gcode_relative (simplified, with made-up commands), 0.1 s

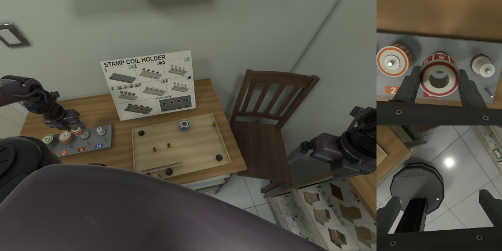R 372 -241 294, 0 0 -100, 0 -100 0, 110. L 273 649 91, 8 6 -100, 57 -82 0, 49. Base. Head 22 58. Camera 117 29 723, 49 20 -85, 38 -93 0

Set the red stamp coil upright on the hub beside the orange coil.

T1 G91 G1 X0.4 Y-0.1 Z-0.1
T2 G91 G1 X-0.1 Y0.5 Z-2.8 A0.0 B0.0 C0.0 S39.4
